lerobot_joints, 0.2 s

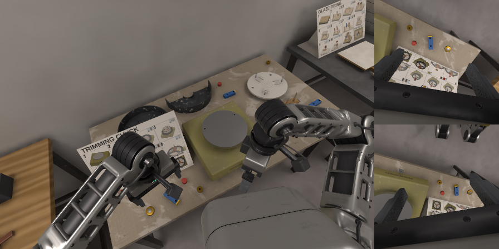R joints 107 68 -65 124 -53 111 -132, 280 -241 365, -3 14 -99, -34 93 15, 110. L joints 119 9 -88 81 -63 100 -106, 404 -15 376, 0 0 -100, 0 100 0, 110. Torso joints 347. Base. Camera 183 -17 895, 52 -28 -80, -61 -79 -12
{"right_j1.pos": 106.9, "right_j2.pos": 67.9, "right_j3.pos": -64.9, "right_j4.pos": 124.4, "right_j5.pos": -53.2, "right_j6.pos": 111.4, "right_j7.pos": -131.7, "right_grip.pos": 100, "left_j1.pos": 118.6, "left_j2.pos": 9.4, "left_j3.pos": -88.2, "left_j4.pos": 80.7, "left_j5.pos": -62.9, "left_j6.pos": 100.4, "left_j7.pos": -105.6, "left_grip.pos": 100, "t1.pos": 346.8, "forward.pos": 0.0, "left.pos": 0.0, "turn_left.pos": 0.0}

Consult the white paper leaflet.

{"right_j1.pos": 112.0, "right_j2.pos": 64.8, "right_j3.pos": -70.1, "right_j4.pos": 124.6, "right_j5.pos": -54.0, "right_j6.pos": 111.7, "right_j7.pos": -131.3, "right_grip.pos": 100, "left_j1.pos": 118.5, "left_j2.pos": 9.5, "left_j3.pos": -88.2, "left_j4.pos": 80.9, "left_j5.pos": -62.9, "left_j6.pos": 100.3, "left_j7.pos": -105.5, "left_grip.pos": 100, "t1.pos": 348.2, "forward.pos": 0.0, "left.pos": 0.0, "turn_left.pos": 0.0}
